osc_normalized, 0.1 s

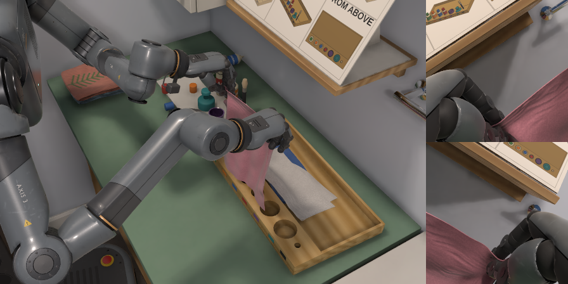R 583 -231 273, 40 23 -89, 88 18 44, 0, tips 21 51 120, 25 61 127, 6 38 119, -13 48 121. L 542 -45 276, 46 -4 -89, -88 -18 -44, 0, tips 15 -40 124, 24 -49 125, 6 -50 125, -13 -47 121. Camera 261 -930 991, 19 70 -69, 96 -27 -1

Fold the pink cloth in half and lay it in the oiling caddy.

[0.049, 0.009, -0.019, 0.000, 0.000, 0.000, 1.00, 0.000, 0.000, 0.000, 0.000, 0.000, 0.000, 0.000, 0.000, 0.000, 0.000, 0.000, 0.000, 0.047, 0.011, -0.014, 0.002, -0.011, 0.000, 1.00, 0.000, 0.000, 0.000, 0.000, 0.000, 0.000, 0.000, 0.000, 0.000, 0.000, 0.000, 0.000]
